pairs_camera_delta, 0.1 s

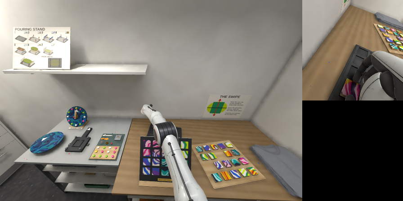R 91 275 1058, -1 70 71, 97 18 -16, 23, tips 24 36 155, 24 96 157, 9 64 89, -15 61 80, -31 60 73. Base. Camera 792, 0 -87 -50

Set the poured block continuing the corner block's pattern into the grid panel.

position x=+0 y=+0 z=+0 rotation rx=+0.0 ry=+0.1 rz=+0.0 grip=+1 thumb thumb_x=+0 thumb_y=-1 thumb_z=+0 index index_x=+0 index_y=+1 index_z=+0 middle middle_x=+0 middle_y=-1 middle_z=+1 ring ring_x=+1 ring_y=+0 ring_z=+0 little little_x=+1 little_y=+0 little_z=+0 | base forward=+0 left=+0 turn_left=+0.0
